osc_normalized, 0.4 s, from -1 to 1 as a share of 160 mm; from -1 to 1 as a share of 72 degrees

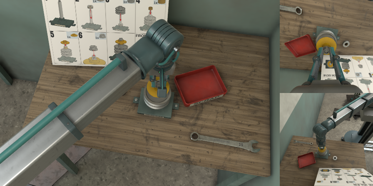R 536 635 172, 0 0 -100, -98 -19 0, 18. Base. Camera 548 203 1008, -7 42 -91, 99 17 0

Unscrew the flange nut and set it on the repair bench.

[0.000, 0.000, 0.000, 0.000, 0.000, 0.656, 0.72, 0.000, 0.000, 0.000]
